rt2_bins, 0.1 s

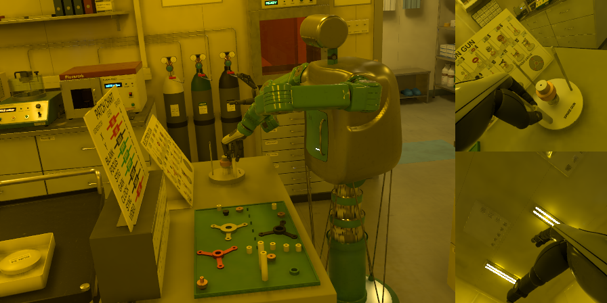R 377 -251 347, 93 0 36, -36 0 93, 96, tips 15 -12 123, 21 106 124, 4 106 125. L 445 -99 100, -4 -12 -99, -91 42 -1, 3, tips 15 -33 124, 16 -58 126, 7 -45 63. Base. Camera 824 1593 702, -20 -93 -31, -97 23 -8

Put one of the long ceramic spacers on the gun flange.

0 128 128 128 128 128 128 0 128 128 128 128 128 128 128 128 128 128 128 128 128 128 128 255 128 132 129 127 124 129 128 128 128 128 128 128
